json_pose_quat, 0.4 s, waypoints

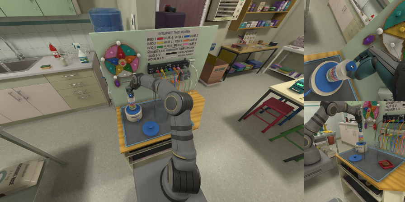R 630 105 255, 0 0 -100, 88 48 0, 16, tips 11 20 105, 13 59 105, 6 38 53. Base. Head -18 44. Camera 18 133 766, 68 -22 -69, -31 -95 0
{"arm": {"position": [0.630, 0.105, 0.255], "rotation": [0.001, 0.509, 0.861, 0.001], "gripper": 0.016, "thumb": [0.011, 0.020, 0.105], "index": [0.013, 0.059, 0.105], "middle": [0.006, 0.038, 0.053]}, "base": [0.000, 0.000, 0.000], "head": [-0.315, 0.768]}

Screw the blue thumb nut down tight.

{"arm": {"position": [0.631, 0.105, 0.256], "rotation": [0.001, 0.503, 0.864, 0.001], "gripper": 0.000, "thumb": [0.016, 0.034, 0.101], "index": [0.014, 0.049, 0.102], "middle": [0.006, 0.037, 0.053]}, "head": [-0.313, 0.768]}
